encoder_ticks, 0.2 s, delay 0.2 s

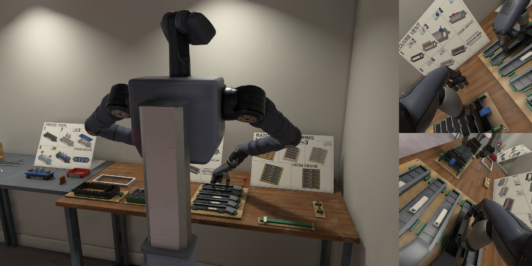R joints 56 30 -92 76 98 -40 -58, 482 -55 41, 0 0 -100, 1 100 0, 28, tips 15 17 125, 15 76 125, 6 43 70, -10 41 63, -22 39 57. L joints 52 51 -101 130 7 -77 94, 380 150 123, 0 0 -100, -100 4 0, 44, tips 15 -18 124, 21 -76 125, 4 -76 125, -13 -77 122, -28 -79 109. Torso joints 841. Base. Camera -929 -317 705, 94 24 -25, 25 -97 -2
2685,2384,997,2916,3163,1597,1387,28,15,17,125,15,76,125,6,43,70,-10,41,63,-22,39,57,2641,2623,903,3524,2123,1176,3113,44,15,-18,124,21,-76,125,4,-76,125,-13,-77,122,-28,-79,109,841,0,0,2048

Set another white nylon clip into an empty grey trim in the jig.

2676,2375,994,2895,3174,1605,1366,13,15,20,124,15,72,125,6,43,71,-10,41,63,-21,39,57,2641,2623,903,3525,2123,1175,3113,44,15,-18,124,21,-76,125,4,-76,125,-13,-77,122,-28,-79,109,841,0,0,2048
